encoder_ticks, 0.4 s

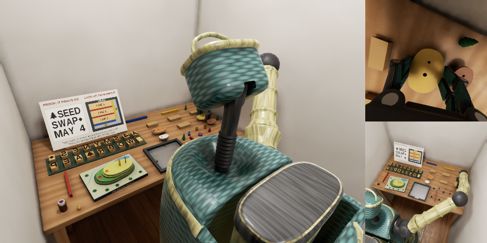R joints 139 44 6 83 -43 -58 -94, 764 -608 36, -1 0 -100, -100 -5 1, 71. Torso joints 515. Base. Camera -219 348 740, 69 -54 -49, -59 -80 5
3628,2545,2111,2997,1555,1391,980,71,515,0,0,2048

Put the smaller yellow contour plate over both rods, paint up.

3656,2540,2107,2994,1562,1363,976,59,515,0,0,2048
